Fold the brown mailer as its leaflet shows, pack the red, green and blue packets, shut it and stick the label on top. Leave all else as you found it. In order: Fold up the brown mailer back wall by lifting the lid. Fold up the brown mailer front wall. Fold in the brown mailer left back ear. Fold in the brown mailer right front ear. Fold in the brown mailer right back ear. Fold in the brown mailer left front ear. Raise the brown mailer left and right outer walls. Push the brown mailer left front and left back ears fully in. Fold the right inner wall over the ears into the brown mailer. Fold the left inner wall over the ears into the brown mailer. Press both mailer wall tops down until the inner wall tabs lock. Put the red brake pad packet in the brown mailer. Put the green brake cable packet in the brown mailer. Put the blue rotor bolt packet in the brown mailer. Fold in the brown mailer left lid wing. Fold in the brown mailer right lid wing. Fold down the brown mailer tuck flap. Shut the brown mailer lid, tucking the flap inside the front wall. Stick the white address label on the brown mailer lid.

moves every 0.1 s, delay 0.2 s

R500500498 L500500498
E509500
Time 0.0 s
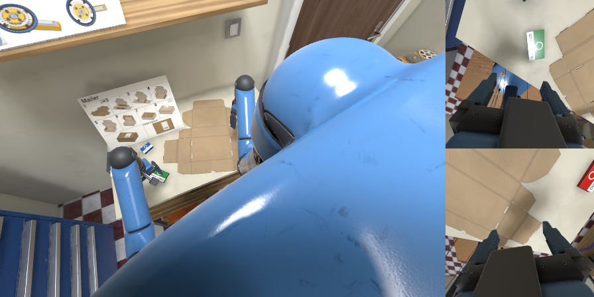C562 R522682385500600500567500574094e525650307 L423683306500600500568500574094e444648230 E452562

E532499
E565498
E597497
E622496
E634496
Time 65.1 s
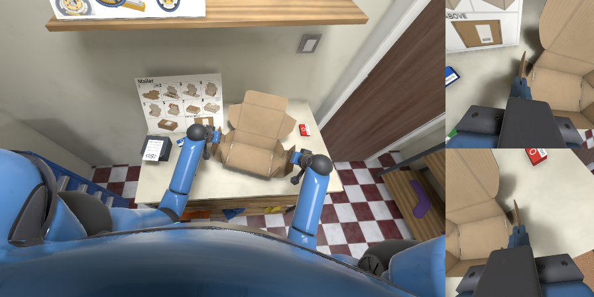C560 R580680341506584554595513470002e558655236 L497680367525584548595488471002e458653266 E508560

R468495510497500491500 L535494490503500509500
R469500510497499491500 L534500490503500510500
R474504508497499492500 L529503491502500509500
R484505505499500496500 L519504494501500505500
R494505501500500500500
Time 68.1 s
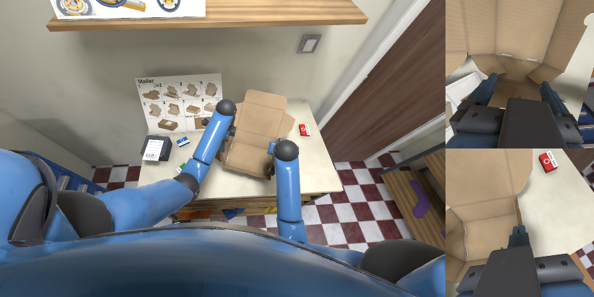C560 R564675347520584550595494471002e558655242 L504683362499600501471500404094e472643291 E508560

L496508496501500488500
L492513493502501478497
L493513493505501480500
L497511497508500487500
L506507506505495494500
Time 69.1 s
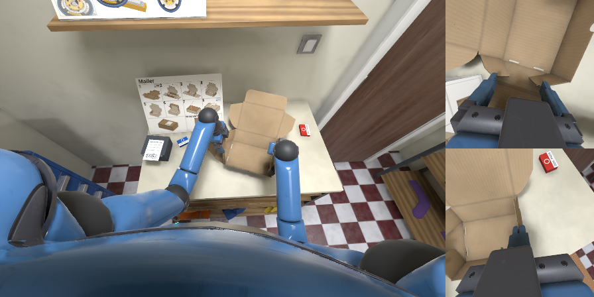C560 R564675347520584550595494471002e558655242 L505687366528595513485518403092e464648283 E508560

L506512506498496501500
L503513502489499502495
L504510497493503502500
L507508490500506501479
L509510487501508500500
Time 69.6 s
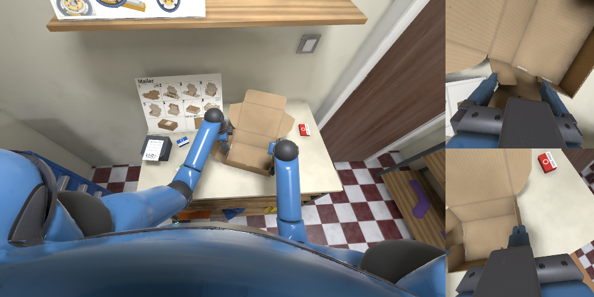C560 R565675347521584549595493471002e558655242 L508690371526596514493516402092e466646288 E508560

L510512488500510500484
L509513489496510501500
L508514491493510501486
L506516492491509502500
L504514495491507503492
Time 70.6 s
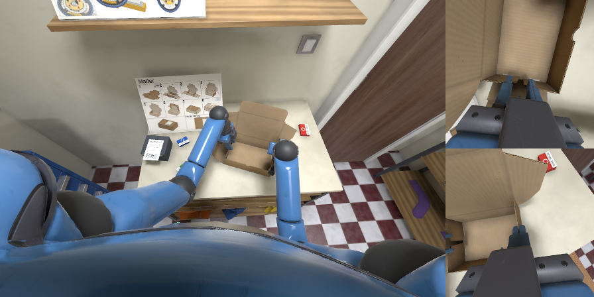C560 R565675347521584550595494470002e558655243 L513692363525597496468504405032e469644292 E508560

hold
hold
R513506499501500506500
R525505497502501509528
R530507496503501510500
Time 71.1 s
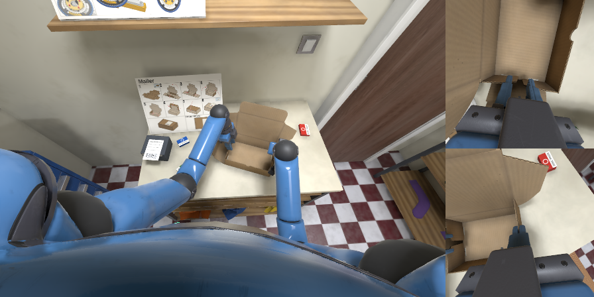C560 R566675347519584550595497470002e558655242 L513692363525597494467503406032e469644293 E508560

R527508496503501510540
R522506496502501508540
R517500497501501506540
R513485498501501505533
R514472498500501502500
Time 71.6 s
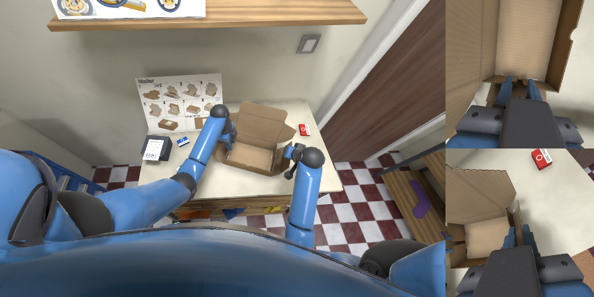C560 R578676344505584554595513470032e558655238 L513692363525597494467502406032e469644292 E508560

R528481493496500493488
R542499489492500487472
R541514489492500491500
R531523492494500497460
R520528496496500500500
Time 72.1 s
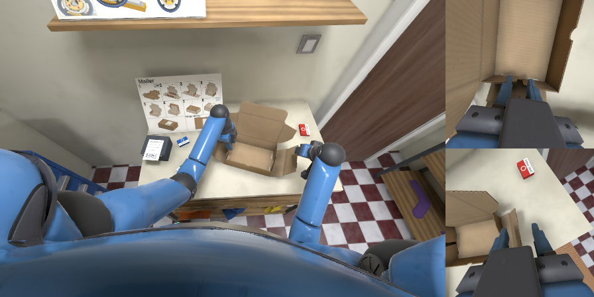C560 R593669339514587548595502470050e561655243 L513692363525597494467502406032e469644292 E508560

R511529498
R505520499
hold
hold
hold
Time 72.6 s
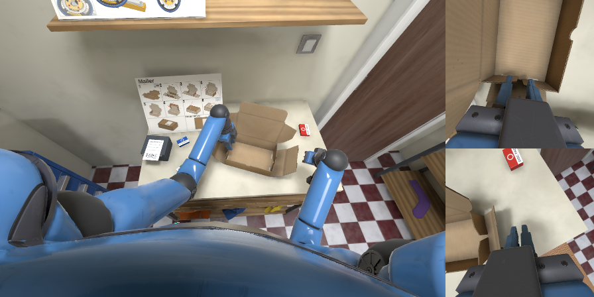C560 R599679337514588545595501470010e560655242 L513692363525597494467503406032e469644292 E508560

hold
hold
R501503503
R502503504
R502503503
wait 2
R494527505
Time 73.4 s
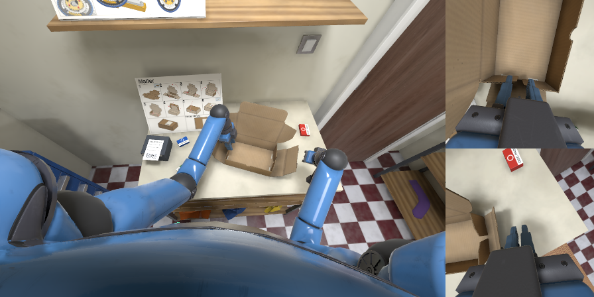C560 R599679338514588545595500470010e561655242 L513692363525597494467503406032e469644292 E508560

R487548508500499500500
R482539509
R480517508500500500512
R480498507
R480487508500500500526
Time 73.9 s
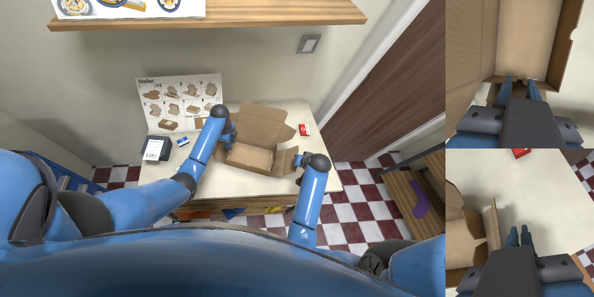C560 R591693341514588545595500470010e559655239 L513692363525597494467503406032e469644292 E508560

R481485508
R481486508500500500536
R481490508
R480494508500500501513
R480499508
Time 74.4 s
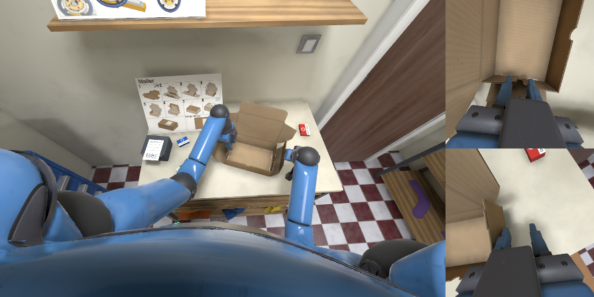C560 R580685345515588545595500470048e559655241 L513692363525597494467503406032e469644292 E508560

R480502508499499500506
R482506507
R484510507500500501500
R487514506501500501500 L500512499499500502497
R488517505502500500500
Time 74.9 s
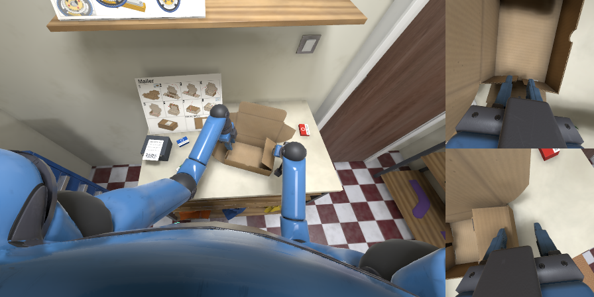C560 R569685348515588545595500470059e558655244 L513692363525597494467503406032e468644293 E508560

R492521504502500500500
R497522503502499500500
R502521503503499499500 L500512499498499501497
R504520502503500499500 L500510499498499501503
R506520501502500499500
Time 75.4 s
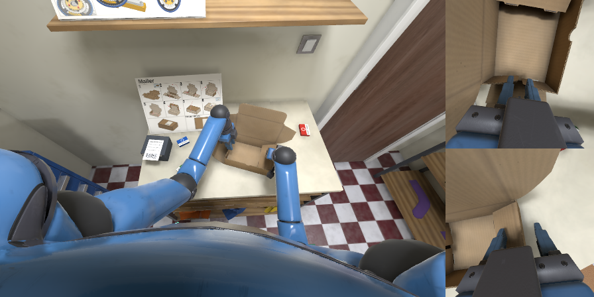C560 R566694350515586549596500470060e558655240 L513692362524597494467502406027e469644292 E508560

R506520501502500499500
R505518502502500499500
R504516502502500499485
R502511501
hold
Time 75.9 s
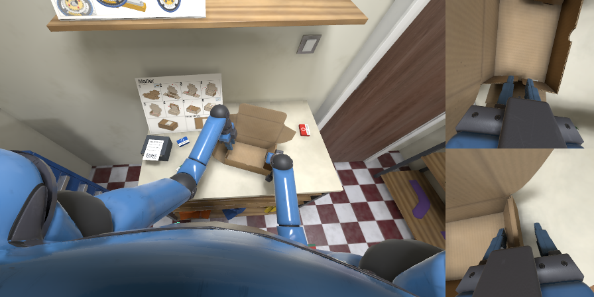C560 R567702350516583553596500470060e558655238 L513692362525597494467502406027e469643292 E508560

hold
hold
hold
R503502500499500499484
hold
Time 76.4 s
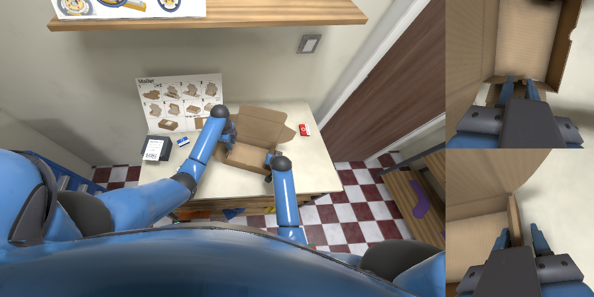C560 R567703350516583554596501470046e558655238 L513692362525597494467502406027e469643292 E508560

hold
hold
R503502500500500500483
hold
R503503500499501499490 L501510498499500501500
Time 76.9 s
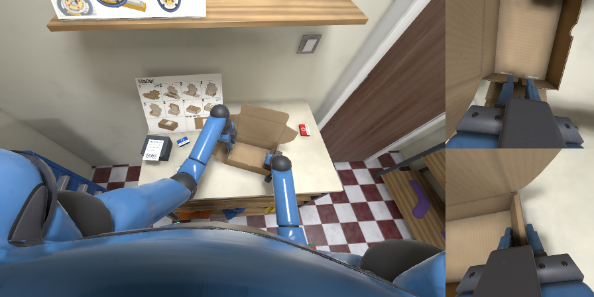C560 R567702350516583554596501471026e558655238 L513692363524597494467502406027e469643292 E508560

R502504501499501498490
R501503501499500498490
R501503501499500498490
R501503501499500498490
hold
R501503501499501498490
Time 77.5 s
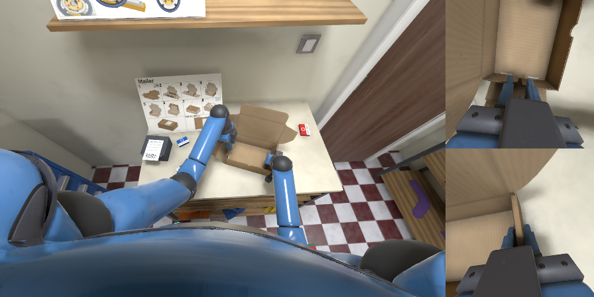C560 R567702350515583554596502471021e558655238 L513692363524597494467502406027e469643292 E508560

R501503501499501498491
R501503501499500498491
R501503501499500498491
hold
hold
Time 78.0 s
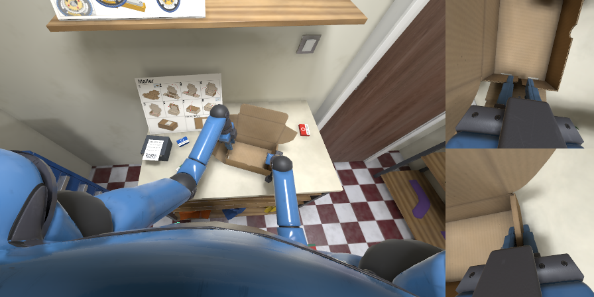C560 R567702350515583554595502470016e558655238 L513692363524597494467502406028e469643292 E508560

R500509501
R500515501
R500519501
R500523501499500499510 L500507499499500504496
L499491499501498515500
L499472500504494523494
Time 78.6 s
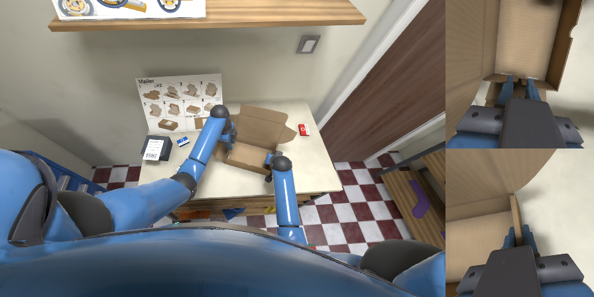C560 R567703352516582555596501471017e558655239 L513692364523597495467503406028e469643294 E508560

L498458503505481513500
L493455504505468499496
R502515502501501498492 L481461507505459490500
R502513503 L471468511506454487496
R502508503 L462482514506452487500
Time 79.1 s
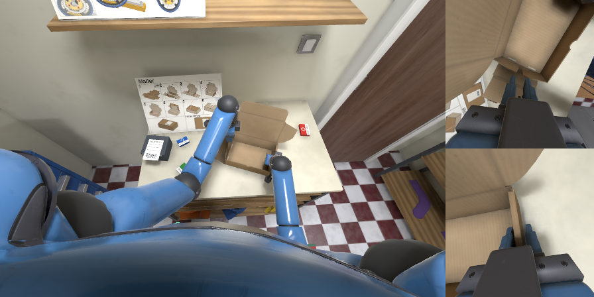C560 R566705351515584552596501471026e558655240 L507671364511599509510508401018e471644292 E508560

R502502503503501499476 L458496515507452487496
R502502503 L456511515507453487500
L459521514507456488500
L469529514507464489500
L481532515507474491500
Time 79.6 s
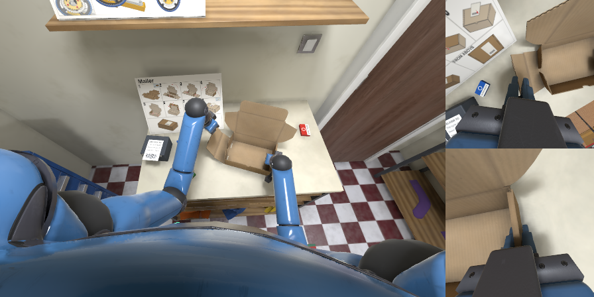C561 R566704349515584552596501471013e558655238 L485671371516592535585505448010e459650279 E508560

L491522511505485496500
hold
hold
hold
L501501499
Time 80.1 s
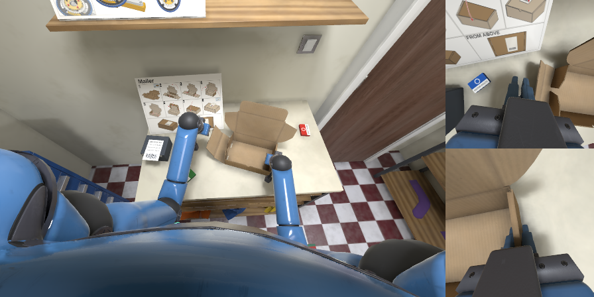C560 R566704350515584552596501471013e558655238 L479679375514588545596500471010e456652273 E508560

hold
L501502500
hold
hold
hold
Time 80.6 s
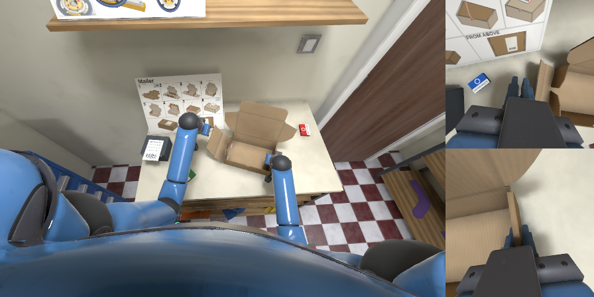C560 R566704350515584552596501471013e558655238 L479680375514588545596500471010e456652273 E508560

L503514500
L505528500500501500500
L506533499
L508529498
L516518495
L525505492500500500512
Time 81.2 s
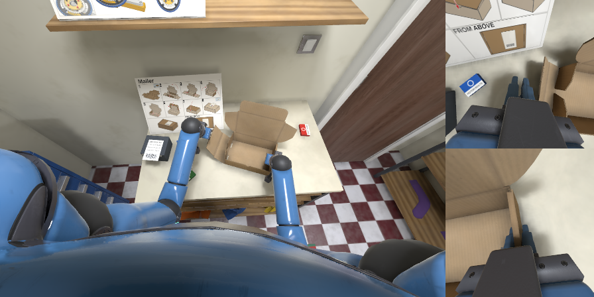C560 R566704350515584552596501471013e558655238 L481691375514588545595500470010e456652271 E508560

L526492491
L524483492500500500526
L522482493
L522485494500500500518
L522489494
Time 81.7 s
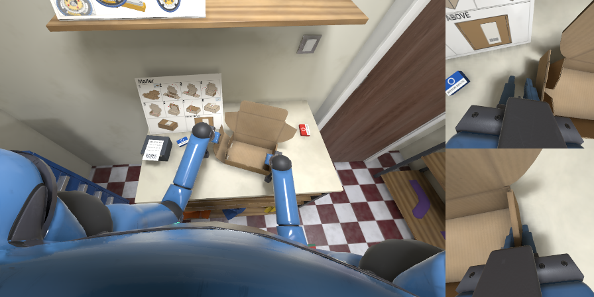C560 R566704350515584552596501471013e558655238 L492688372514588545595500470036e459652271 E508560

L522493493500501500506
L523497493
L523500493500500500506
L520504493
L519508493
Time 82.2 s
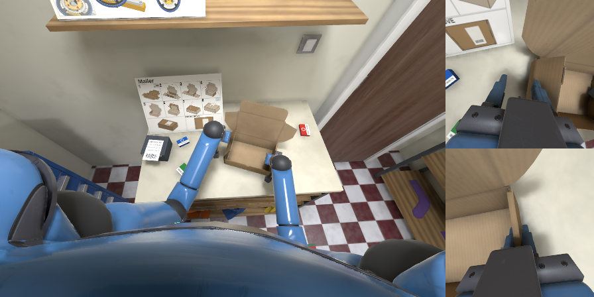C560 R567704350515584552596501470013e558655238 L504684368514588545595500470058e462652272 E508560

L517513494500500499500
L514516495501500498500
L509519497502501499500
L505521499502501499500
L502521500503500499500
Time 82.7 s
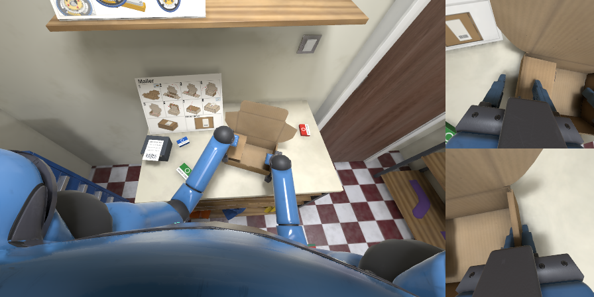C560 R567704350516584551595500470013e558655239 L512688366515587546595500470059e463652270 E508560

R501503500503500499500 L500520501504500499500
L498519502
L496518503502500500500
L498517503503500500500
L500515501
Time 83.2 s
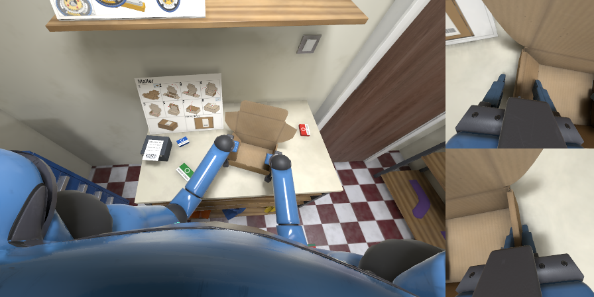C560 R567704350516584551595500470013e558655239 L512698367517584551595499469060e461653268 E508560

L500508500501500500500
L500503500
hold
L501501500500500500485
hold
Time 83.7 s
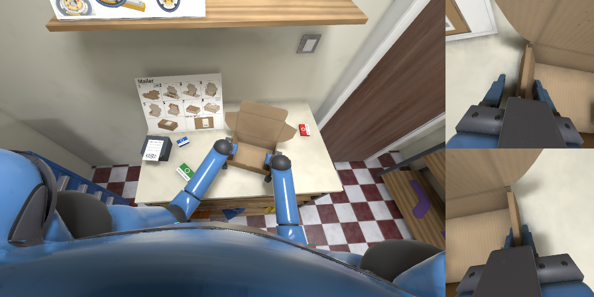C560 R567704350516584552595500470013e558655238 L512702367518583553595499469060e461653267 E508560

hold
R502503500 L501501500
L501501500501500500485
hold
L502501499
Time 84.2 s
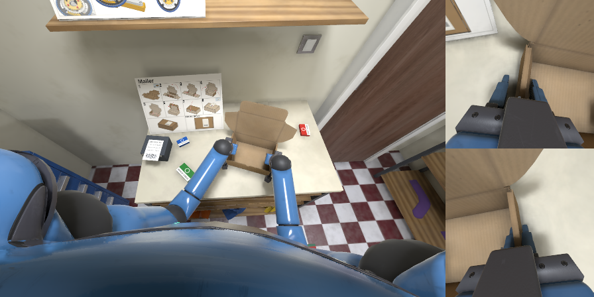C560 R567704350516584552596500470013e558655238 L512702368518583553595499469031e461653267 E508560

hold
L501501499500500501484
L501500499
hold
hold
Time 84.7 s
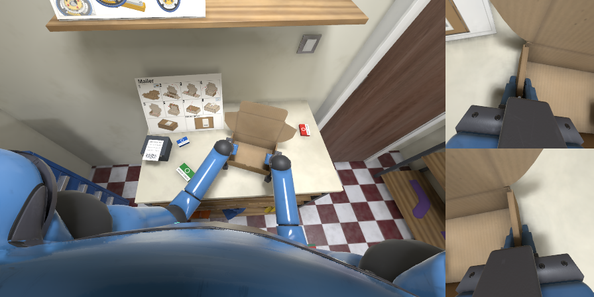C560 R566704350516584552596500470013e558655238 L512702367518583553595500469017e461653267 E508560

L501501499500500500492
L501501499500500500492
L502501499500500500493
L502501499500500500493
L502501499500500500494
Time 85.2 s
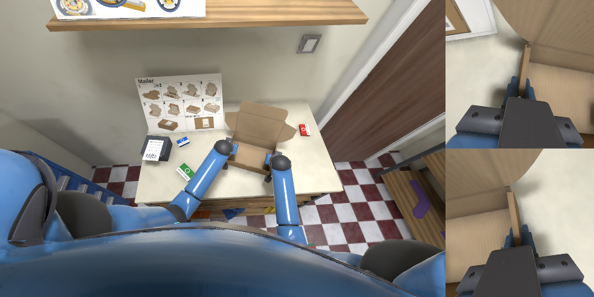C560 R567704350516584552596500470013e558655238 L512702367517583553595500470013e461653267 E508560

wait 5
R505501500 L499502500
R507499500502501499510 L497503501500501500510
R507498500502501499505 L496503501500500500505
hold
hold
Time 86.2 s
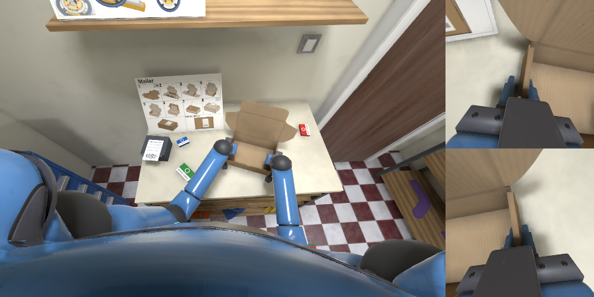C560 R567704350517584552595500470013e558655238 L511702368517583554595500470024e461653267 E508560

hold
hold
L498502499
R504503499500500497500 L498504499500500503500
R504505499499500495500 L497506499501500506500
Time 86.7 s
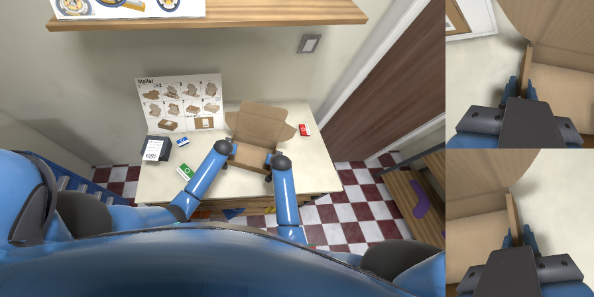C560 R567703350517583553595500470019e558655238 L511703368517583554595500470019e461653267 E508560

R504508498499500494500 L498508499502501506500
R504511498499500495503 L498511500502501505500
R504515498 L498515500500500503503
R504518498 L498517500
R504518498
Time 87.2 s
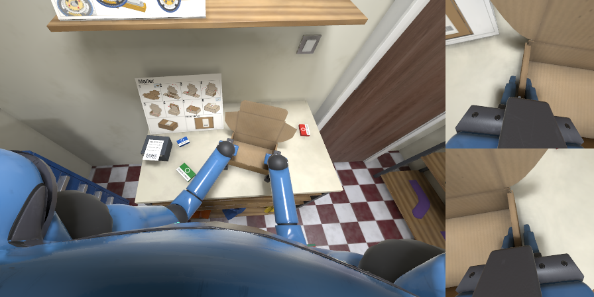C560 R568705351522583551595493471022e558655241 L512704369512582555595507469019e463653269 E508560

L498515500
L498515500501500501503
R503515500502501498500 L499514500502500501500
hold
R504515500
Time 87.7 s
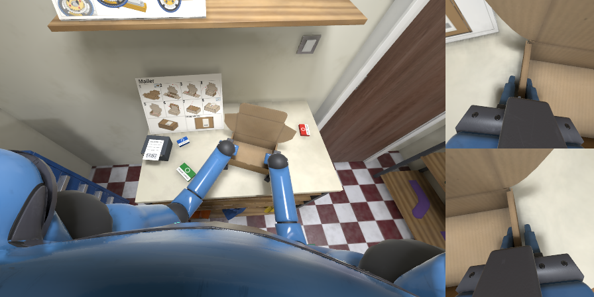C560 R568705351522584549595492470022e558655242 L511705369511584554595508469022e463652270 E508560

hold
hold
hold
R502507501504500501500 L501506500502500497500
R501500501505500504528 L502498500501500495528
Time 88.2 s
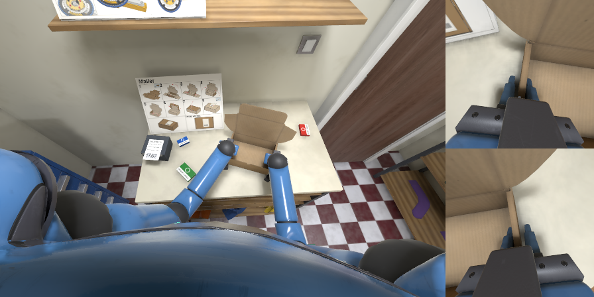C560 R568705351522584549595492470022e558655242 L511705369511584554595508469022e463652270 E508560

R500496502505501504500 L503494500501500494500
R498493502505501503500 L505492499501500495500
L504494498501500497500
R500498498
hold
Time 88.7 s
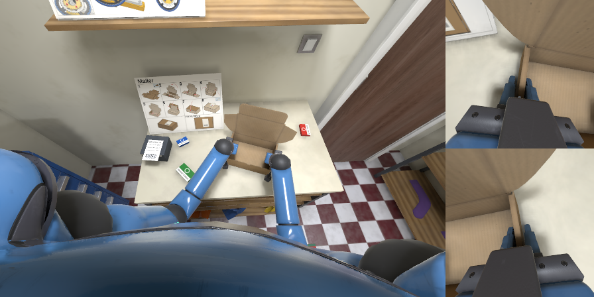C561 R567702350517583553595500469033e558655238 L512702367517583553595500470034e462653267 E508560

L501501499
hold
hold
hold
hold
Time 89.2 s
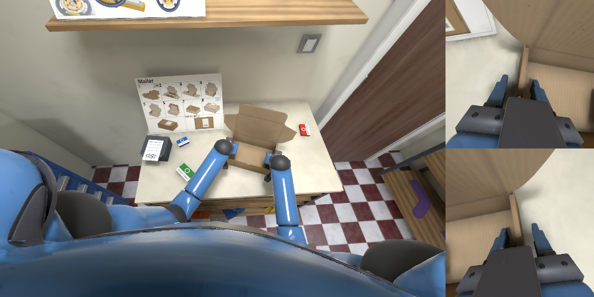C561 R567702350518583553595500469050e558655237 L512702367517583553595500469050e461653267 E508560

hold
hold
R501500498
R501500497
hold
hold
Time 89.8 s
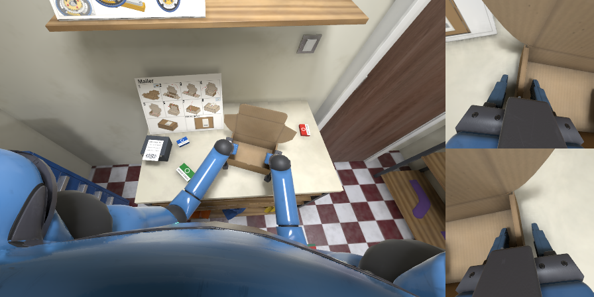C561 R567702350518583553595500469050e558655237 L512702367517583553595500469050e461653267 E508560

R501497499 L501500499
R502478499 L501495499
R503458499500499501510 L501490499
R512456498 L501488499
R524466497500498500522 L501487499
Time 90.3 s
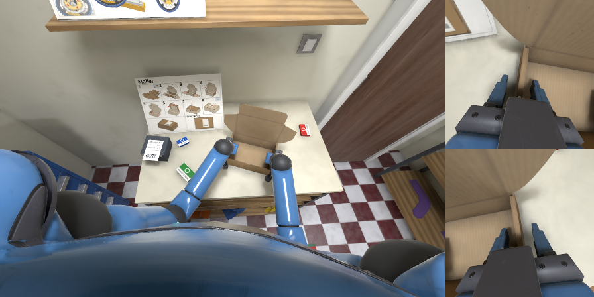C561 R567695350517583553595500470050e558655237 L512700367517583553595500469050e461653267 E508560

R542481498500496500500 L501487499
R556494500500493500500 L501487499
R562503508500492500500 L501488499
R560506519500491500500 L501488499
R551509533500492499500 L501488500
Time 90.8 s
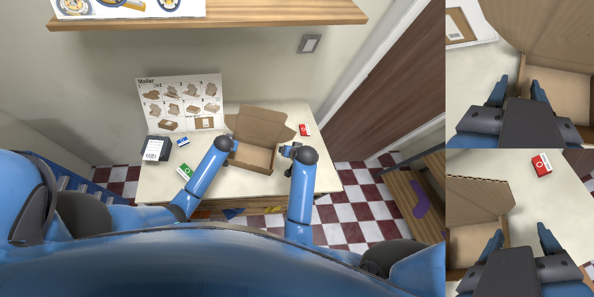C560 R587682350512583555598500478072e561654244 L512693367517583553595499469050e462653267 E508560

R541511544500493499500 L501488500
R528511542 L501490499
R518509534500498500500 L501493499
R514509529 L501494499
R514509529500499499500 L501494498
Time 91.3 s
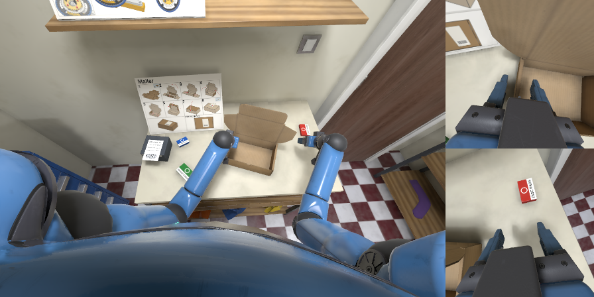C561 R609687369505583555599500490072e573648265 L512686367517583553595500469050e462652268 E508560

R514509529 L501494498
R515510529 L501494499
R515510529 L501494500
R514509526 L501495499
R508506515 L501497499
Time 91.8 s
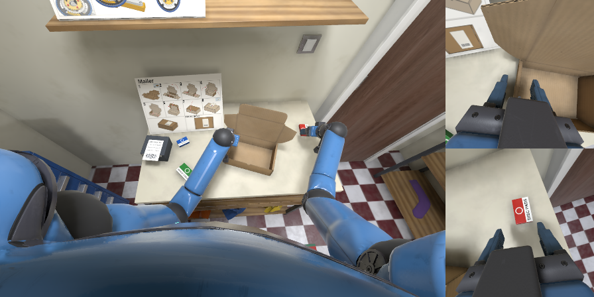C560 R618692385505583555600500492072e582638282 L512682367517583553595500469050e462652269 E508560

hold
hold
R499500499
hold
hold
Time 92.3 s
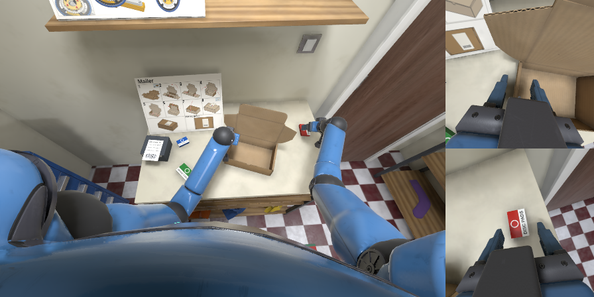C560 R621694391505583555600500492072e584635286 L512681367517583553595500469050e463652269 E508560

R500502501
hold
hold
hold
R500512499500499501500
